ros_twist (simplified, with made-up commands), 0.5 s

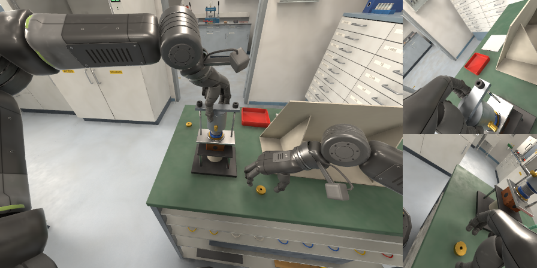R 398 -70 47, 0 0 -100, 7 100 0, 59, tips 16 10 124, 24 83 125, 6 84 125, -10 41 66, -21 40 59. L 482 101 223, 0 -2 -100, -96 28 0, 50, tips 15 -13 124, 24 -79 126, 6 -78 125, -10 -42 56, -22 -42 51. Base. Head 18 37. Camera 117 26 463, 71 24 -66, 30 -95 -3

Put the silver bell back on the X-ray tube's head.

right_twist: {linear: {x: 0.000, y: 0.000, z: 0.000}, angular: {x: 0.00, y: 0.00, z: 0.00}}
right_gripper: {position: 0.059}
right_thumb: {thumb_x: 0.000, thumb_y: 0.000, thumb_z: 0.000}
right_index: {index_x: 0.000, index_y: 0.000, index_z: 0.000}
right_middle: {middle_x: 0.000, middle_y: 0.000, middle_z: 0.000}
right_ring: {ring_x: 0.000, ring_y: 0.000, ring_z: 0.000}
right_little: {little_x: 0.000, little_y: 0.000, little_z: 0.000}
left_twist: {linear: {x: 0.000, y: 0.000, z: -0.021}, angular: {x: -0.01, y: 0.02, z: -0.02}}
left_gripper: {position: 0.035}
left_thumb: {thumb_x: 0.000, thumb_y: 0.000, thumb_z: 0.000}
left_index: {index_x: 0.000, index_y: 0.000, index_z: 0.000}
left_middle: {middle_x: 0.000, middle_y: 0.000, middle_z: 0.000}
left_ring: {ring_x: 0.000, ring_y: 0.000, ring_z: 0.000}
left_little: {little_x: 0.000, little_y: 0.000, little_z: 0.000}
cmd_vel: {linear: {x: 0.000, y: 0.000}, angular: {z: 0.000}}
head: {pan: 0.00, tilt: 0.00}
